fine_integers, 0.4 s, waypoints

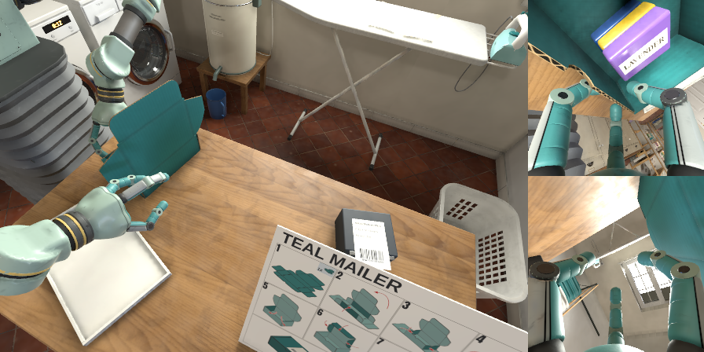R 661 -146 988, 18 89 -41, -47 45 76, 64, tips 0 -39 146, 35 20 146, -35 20 147. L 421 -37 872, 7 -51 -86, 94 -25 22, 33, tips 0 25 146, 21 -12 147, -21 -12 147. Base. Camera 962 -356 1466, -17 56 -81, 93 35 5
66054,-14596,98804,-4433,22977,13944,6381,0,-3947,14632,3491,2025,14613,-3471,1965,14686,42061,-3727,87250,21407,15598,-3434,3276,0,2468,14632,2130,-1223,14654,-2067,-1201,14689,0,0,0

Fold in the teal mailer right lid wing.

66055,-14565,98799,-4435,22979,13946,6356,0,-3955,14630,3527,2034,14618,-3480,1962,14680,42077,-3738,87274,21407,15597,-3421,1941,0,1849,14632,1535,-870,14658,-1310,-752,14695,5,-2,-1
